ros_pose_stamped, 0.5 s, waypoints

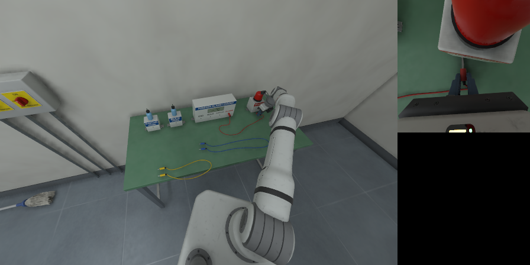R 841 -73 24, 17 17 -97, 72 -70 0, 14. Base. Head 16 52. Camera -4 171 735, 60 17 -78, 28 -96 0
pose: {position: {x: 0.8406, y: -0.0726, z: 0.0238}, orientation: {x: -0.914, y: -0.387, z: -0.112, w: 0.045}}
gripper: {position: 0.0135}
base: {forward: 0.0000, left: 0.0000, turn_left: 0.000}
head: {pan: 0.280, tilt: 0.902}

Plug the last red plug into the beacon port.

pose: {position: {x: 0.8270, y: -0.0818, z: 0.0313}, orientation: {x: -0.918, y: -0.348, z: -0.187, w: 0.027}}
gripper: {position: 0.0000}
base: {forward: 0.0010, left: 0.0000, turn_left: -0.001}
head: {pan: 0.277, tilt: 0.902}
